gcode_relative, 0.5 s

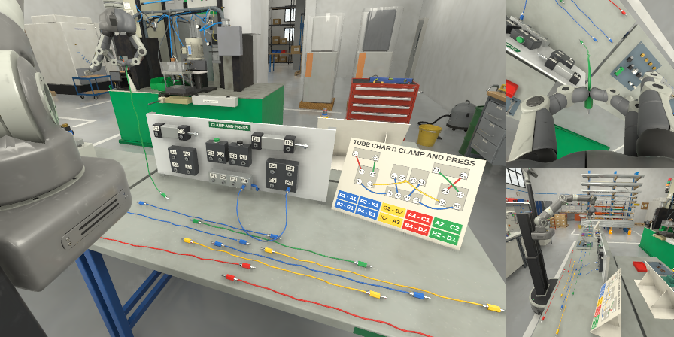R 684 272 1325, -1 3 -100, -47 88 3, 1, tips 0 -14 158, 30 102 174, 0 10 160, -30 101 174. Base. Camera -166 -378 1392, 87 19 -45, 21 -98 -2

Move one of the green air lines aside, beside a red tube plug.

G91 G1 X-11.7 Y-17.6 Z64.6 A0.0 B0.0 C0.0 S0.0
M100 (middle) 0.0 0.4 2.0
M100 (ring) 0.0 -1.6 0.8
